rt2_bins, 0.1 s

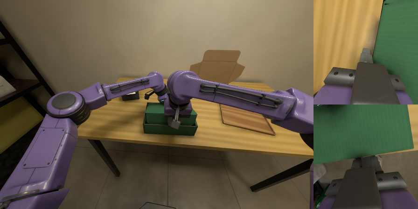R 444 -15 107, 18 2 -98, 10 -100 0, 30. L 634 11 49, 26 -39 -88, -97 -10 -24, 0. Base. Head 9 40. Camera 132 13 460, 76 12 -64, 15 -99 0

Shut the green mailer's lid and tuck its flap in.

0 128 128 128 127 129 128 174 129 128 127 128 127 127 255 128 128 128 128 128
